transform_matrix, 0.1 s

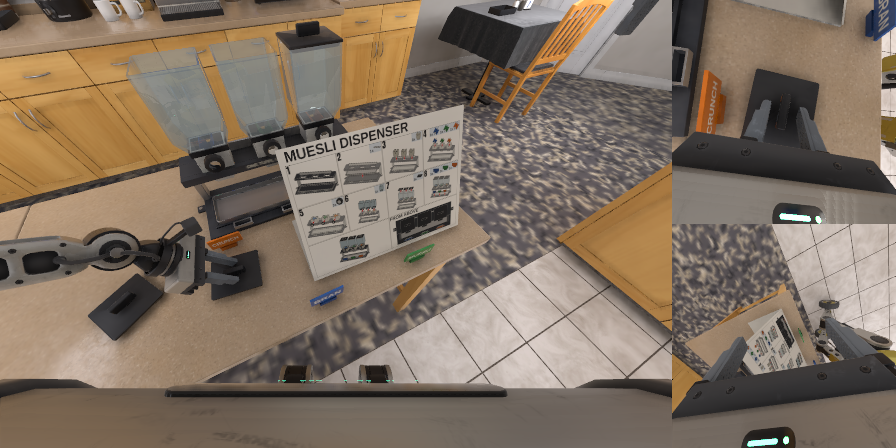R 460 -420 1201, 0 0 -100, -98 -21 0, 110. L 325 240 812, 18 -54 -82, -95 -32 0, 37. Base. Head 0 54. Camera 113 0 1291, 58 0 -81, 0 -100 0
right matrix: 0.215 -0.977 -0.003 0.460 -0.977 -0.215 -0.002 -0.420 0.002 0.003 -1.000 1.201; gripper: 0.110
left matrix: 0.267 -0.946 0.181 0.325 -0.774 -0.323 -0.544 0.240 0.574 0.005 -0.819 0.812; gripper: 0.037
base: 0.000 0.000 0.000
head: 0.000 0.950

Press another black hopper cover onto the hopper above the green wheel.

right matrix: 0.214 -0.977 -0.003 0.460 -0.977 -0.214 -0.002 -0.420 0.002 0.003 -1.000 1.201
left matrix: 0.267 -0.946 0.183 0.325 -0.775 -0.324 -0.543 0.240 0.573 0.003 -0.820 0.809
